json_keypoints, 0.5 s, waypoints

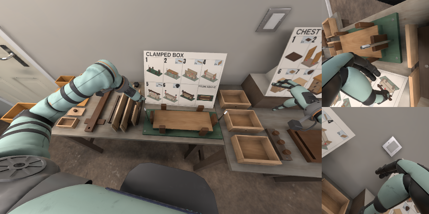R 493 -361 218, 57 8 -82, 81 11 58, 81, tips 13 -10 103, 18 89 104, 3 90 105. L 448 214 155, 66 17 -74, 26 86 43, 30, tips 13 -18 104, 17 -61 105, 4 -60 105. Base. Head 12 48. Camera 127 16 549, 56 14 -81, 21 -98 -2
{"right": {"points": [424.3, -370.6, 315.7, 452.1, -366.3, 188.6, 533.5, -354.9, 246.6], "thumb": [12.6, -10.4, 103.3], "index": [17.8, 89.1, 104.2], "middle": [3.5, 89.7, 105.2]}, "left": {"points": [369.7, 193.8, 243.7, 455.0, 235.7, 166.3, 441.9, 192.8, 144.6], "thumb": [12.9, -18.1, 104.1], "index": [17.4, -60.6, 105.3], "middle": [3.8, -60.5, 105.1]}, "base": [0.0, 0.0, 0.000], "head": [0.210, 0.838]}

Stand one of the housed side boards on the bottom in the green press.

{"right": {"points": [424.2, -370.1, 316.0, 451.9, -366.0, 188.9, 533.4, -354.6, 246.9], "thumb": [12.6, -10.3, 103.3], "index": [17.8, 89.0, 104.3], "middle": [3.4, 89.6, 105.3]}, "left": {"points": [368.8, 299.3, 237.5, 417.2, 334.1, 130.4, 420.3, 284.2, 127.3], "thumb": [13.0, -18.2, 104.1], "index": [17.5, -61.2, 105.3], "middle": [3.8, -60.4, 105.1]}, "base": [0.1, -0.1, 0.000]}
